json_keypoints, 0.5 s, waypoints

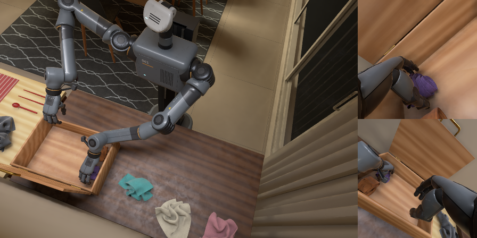R 515 -356 1043, 4 1 -100, 99 12 4, 34, tips 17 22 123, 26 72 124, 6 72 125, -15 72 121. L 670 -154 833, 14 1 -99, -99 -2 -14, 84, tips 17 4 124, 28 -97 125, 6 -97 125, -17 -97 121. Base. Camera 774 319 2074, -44 -12 -89, -40 91 8
{"right": {"points": [510.3, -357.7, 1162.8, 488.8, -359.6, 1041.7, 542.1, -353.3, 1044.1], "thumb": [16.6, 21.8, 123.0], "index": [25.8, 72.2, 124.4], "middle": [5.6, 71.9, 124.5], "ring": [-14.9, 72.3, 120.6]}, "left": {"points": [653.0, -155.0, 951.5, 618.5, -155.5, 825.3, 721.6, -153.0, 840.1], "thumb": [16.9, 3.5, 123.5], "index": [28.2, -97.3, 125.0], "middle": [5.6, -97.0, 124.6], "ring": [-17.1, -97.1, 121.0]}, "base": [0.0, 0.0, 0.000]}

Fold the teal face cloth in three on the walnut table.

{"right": {"points": [510.3, -357.6, 1162.8, 488.8, -359.6, 1041.8, 542.2, -353.2, 1044.1], "thumb": [16.7, 21.7, 123.0], "index": [25.5, 72.2, 124.4], "ring": [-14.5, 72.4, 120.6]}, "left": {"points": [644.7, -141.4, 1099.8, 599.6, -142.4, 977.1, 703.2, -139.8, 982.9], "thumb": [17.1, 3.1, 123.6], "index": [27.8, -97.2, 125.0], "middle": [5.6, -97.5, 124.5], "ring": [-16.8, -96.5, 121.0]}}
